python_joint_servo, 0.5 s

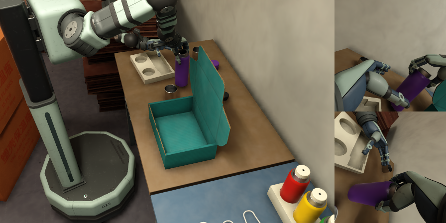R joints 133 33 25 126 15 24 -68, 482 -165 904, 23 -20 -95, 70 71 2, 54, tips 13 4 105, 18 70 105, 4 71 105, -10 67 102. L joints 73 24 43 98 -57 20 -25, 475 -63 872, 5 -99 -9, -100 -5 -1, 81, tips 13 10 103, 18 -89 104, 3 -90 105, -11 -90 102. Torso joints 715. Base. Camera -126 -1094 1673, 36 61 -71, 87 -50 1
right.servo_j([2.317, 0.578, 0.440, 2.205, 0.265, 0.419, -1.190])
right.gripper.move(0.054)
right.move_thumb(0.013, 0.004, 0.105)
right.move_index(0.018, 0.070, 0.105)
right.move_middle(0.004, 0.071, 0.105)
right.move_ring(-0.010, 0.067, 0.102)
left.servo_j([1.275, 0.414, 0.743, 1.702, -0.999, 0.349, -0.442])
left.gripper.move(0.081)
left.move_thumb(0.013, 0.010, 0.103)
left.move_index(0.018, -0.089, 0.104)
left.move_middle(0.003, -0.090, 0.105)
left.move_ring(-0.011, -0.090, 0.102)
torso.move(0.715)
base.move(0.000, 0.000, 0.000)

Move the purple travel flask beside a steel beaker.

right.servo_j([2.235, 0.570, 0.428, 2.188, 0.215, 0.484, -1.229])
right.gripper.move(0.039)
right.move_thumb(0.014, 0.037, 0.099)
right.move_index(0.017, 0.052, 0.102)
right.move_middle(0.004, 0.061, 0.103)
right.move_ring(-0.010, 0.063, 0.101)
left.servo_j([1.211, 0.316, 0.777, 1.577, -0.984, 0.366, -0.408])
left.move_middle(0.003, -0.089, 0.105)
